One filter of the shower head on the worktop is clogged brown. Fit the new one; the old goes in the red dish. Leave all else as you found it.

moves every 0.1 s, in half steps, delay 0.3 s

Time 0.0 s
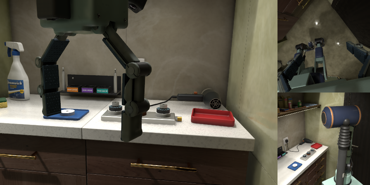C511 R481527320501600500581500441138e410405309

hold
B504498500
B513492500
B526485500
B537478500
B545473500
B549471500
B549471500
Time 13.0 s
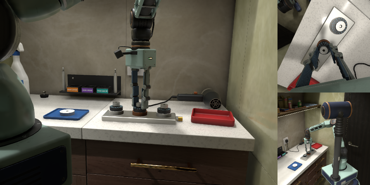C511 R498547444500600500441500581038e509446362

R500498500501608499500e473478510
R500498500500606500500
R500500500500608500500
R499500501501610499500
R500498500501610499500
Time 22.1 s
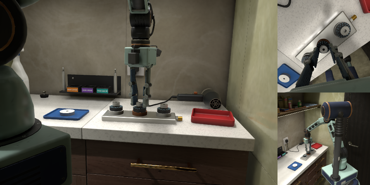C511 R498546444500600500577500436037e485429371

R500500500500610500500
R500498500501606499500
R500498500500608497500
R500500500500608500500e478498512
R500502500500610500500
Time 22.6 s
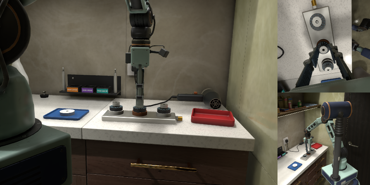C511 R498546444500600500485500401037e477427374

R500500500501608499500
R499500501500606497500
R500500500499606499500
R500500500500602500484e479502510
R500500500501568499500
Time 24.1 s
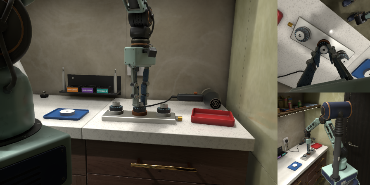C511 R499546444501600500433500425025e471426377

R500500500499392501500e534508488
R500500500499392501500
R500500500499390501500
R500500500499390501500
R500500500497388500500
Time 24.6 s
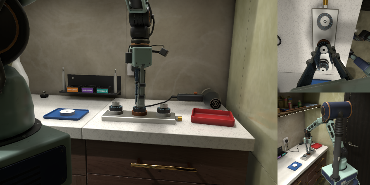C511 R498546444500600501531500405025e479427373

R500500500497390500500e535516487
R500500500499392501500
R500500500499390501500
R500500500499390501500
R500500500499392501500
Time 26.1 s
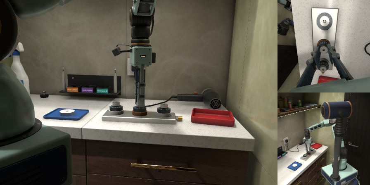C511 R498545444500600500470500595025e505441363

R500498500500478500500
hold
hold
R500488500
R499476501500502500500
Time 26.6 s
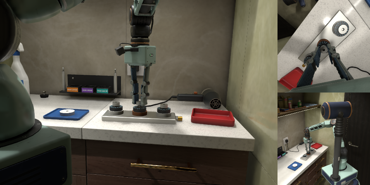C511 R498545444500600500421500562025e510446362

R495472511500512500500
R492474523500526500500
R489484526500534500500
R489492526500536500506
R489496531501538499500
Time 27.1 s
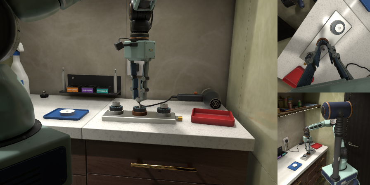C511 R497540446500600500426500567026e508444362

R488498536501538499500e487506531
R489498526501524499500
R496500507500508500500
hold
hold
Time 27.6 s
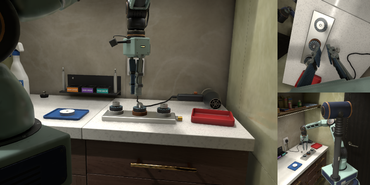C511 R494538454500600500452500588022e504444369

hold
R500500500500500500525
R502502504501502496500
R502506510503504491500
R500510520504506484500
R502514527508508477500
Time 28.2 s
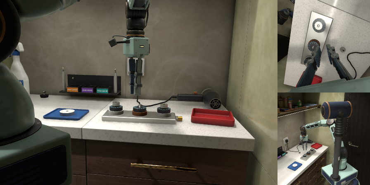C511 R494538455500600500454500589022e503445370

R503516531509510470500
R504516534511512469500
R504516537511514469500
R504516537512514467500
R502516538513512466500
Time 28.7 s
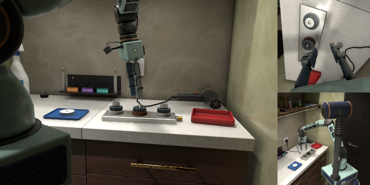C511 R494541460517598504460503592047e497442376

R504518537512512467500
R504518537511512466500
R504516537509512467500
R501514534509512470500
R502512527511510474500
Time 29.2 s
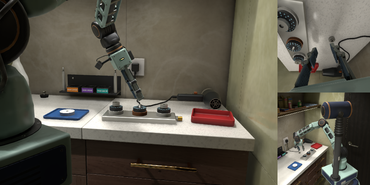C511 R495546470546588510473503596047e483443388

R500510520508506480500
R500506511504504487500
R500502506
hold
hold
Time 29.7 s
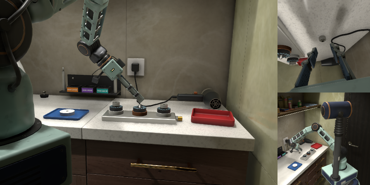C511 R496550478568572511484501599047e471452400

hold
R503514497
R504528496
R503534497e507520507
R500528500e507518507
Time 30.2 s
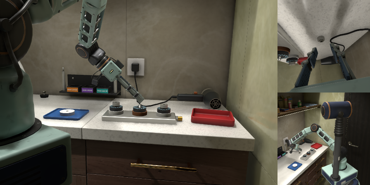C511 R496551479570571511485500599047e470453401

R500516500
hold
hold
hold
R500502500
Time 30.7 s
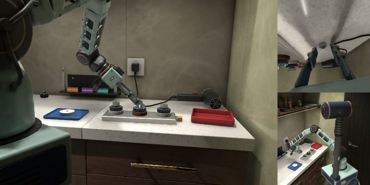C511 R496557478570571510485500599047e471457403

R500504500
R500506500
R500508500
R500508500
R500500500
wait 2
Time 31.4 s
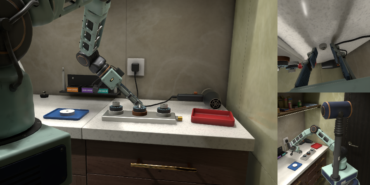C511 R496559478570571511485500599047e471458403

hold
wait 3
R500498500500500500475
hold
hold
hold
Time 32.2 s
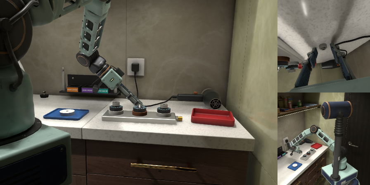C511 R496559478570571511485500599047e471458403

hold
hold
R500500500500500500494
hold
hold
hold
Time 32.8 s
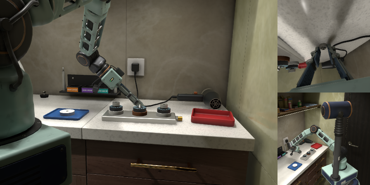C511 R496558478570571511485500599026e471457403

hold
R500486500
R500476497500500503500
R501478496500502511500
R501488496500504523500
R500496497501506531500
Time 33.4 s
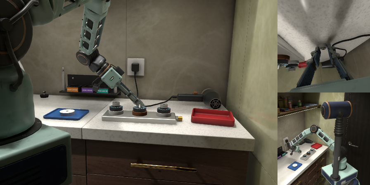C511 R496556478570571511485500599025e471457403

R500500497501506534500
R499500499501506537500
R497500497501506540500
R498502496501508540500
R500502497501508540500
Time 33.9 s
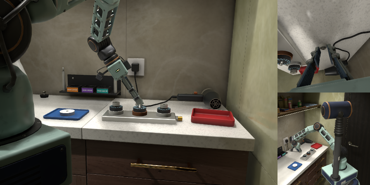C511 R496554478551586508490497599025e479452397

R497504497501506540500e556526476
R498504496499506538500
R498502496501506537500
R497502497502508538500
R498502496502508538500
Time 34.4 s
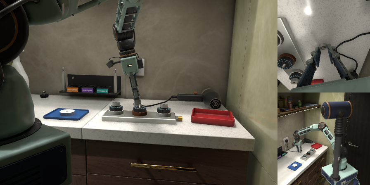C511 R496554477517598506498494600025e493455390

R498502496501506537500
R497502497499506538500
R497502497499506538500
R497502497501506537500
R497502497501508537500
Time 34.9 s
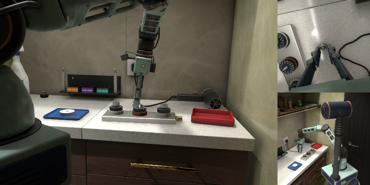C511 R495554476482598507507494600025e504465385

R496502499499508538500
R497502497501506537500
R497502497502506532500
R499504499501504525500
R500514497499502513500
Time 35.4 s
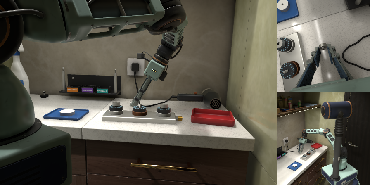C511 R495554476449585509515498599025e511479384

R499524499
R499516499
R500506500
R500504500500500500500
hold
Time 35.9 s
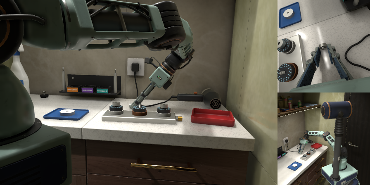C511 R495557475437577511518500598025e512489385

hold
R500508500
R500512500
R500500500
hold
hold
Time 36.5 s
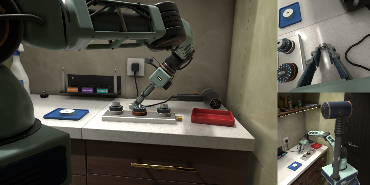C511 R495557475436576512518499598025e512489384

hold
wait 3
R500500500500500500515
hold
hold
hold
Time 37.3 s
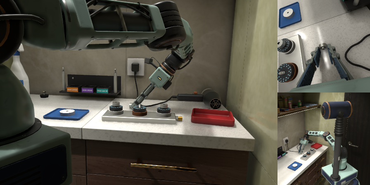C511 R495557475437577511518500598025e512489384

hold
hold
hold
hold
R500488500500500500504
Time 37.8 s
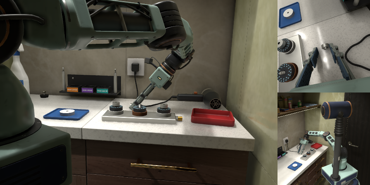C511 R495557475437577511518500598041e512489384

R499476501499500499506
R496470502498500493500
R490474502497500486500
R493482502495500476500
R496492502495500468500
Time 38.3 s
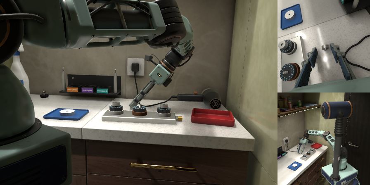C511 R495554475438577511518500598047e512487384

R496496502494500463500
R497496500492500462500
R497496503494500463500
R496498502495500462500
R496498502492500462500
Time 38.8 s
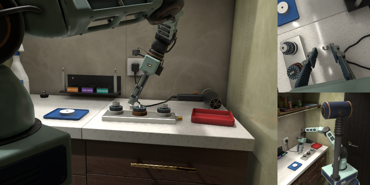C511 R493550475461592507518500598047e509473384

R494496503494500463500
R494498503494500463500
R494498500494500463500
R493498502492500462500e448482528
R493498502492500462500
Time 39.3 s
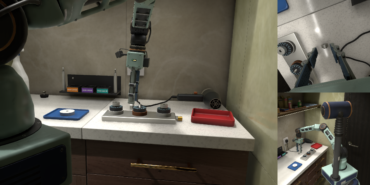C511 R491550476495600501518500598047e498460389

R492498503494500463500
R492498503494500463500
R493498502494500466500
R494498503494500469500
R496498502497500477500
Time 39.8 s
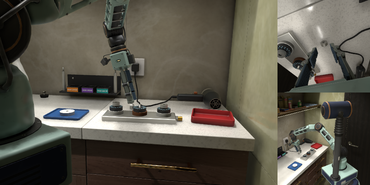C511 R489550476530595495518500598047e483455396

R496500502498500487500
R499500499498500493500
R500500500
R500500500
hold
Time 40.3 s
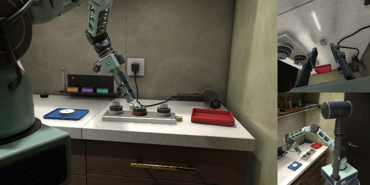C511 R488550476549587491518500598047e471456402

R500502500
R499508501500496500500
R497516503500494500500
R497524503500496500500
R496530504500496500500
R497526503
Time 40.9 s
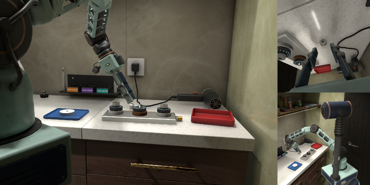C511 R488551477550586492516500599047e471456403

R499518501
R500510500
hold
hold
R500500500500500500475
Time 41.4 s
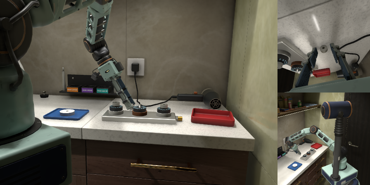C511 R487557477550586493514500599047e471459404

hold
hold
hold
hold
hold
R500498500500500500495
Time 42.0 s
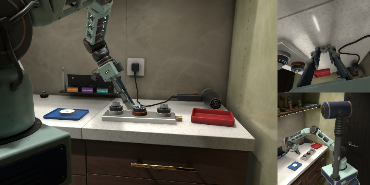C511 R487557477550586493514500599025e471459404

hold
hold
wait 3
R501488499
R503476500500500503500
R504478498502500513500
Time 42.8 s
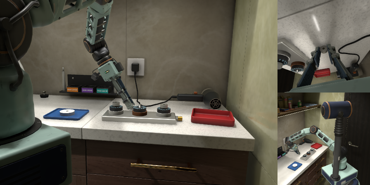C511 R487557477550586493514500599025e471459404

R504488498503500523500
R504494498505502532500e555494472
R504498498506502537500
R504500498505500538500
R503500500506500539500
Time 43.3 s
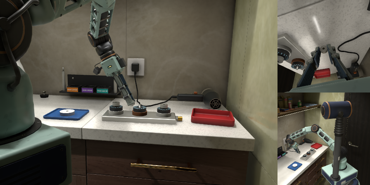C511 R488553477543590494514500599025e474456401

R504502498506502539500
R507502498506502539500
R504502498506500539500
R504502498506500539500
R504502498506502537500
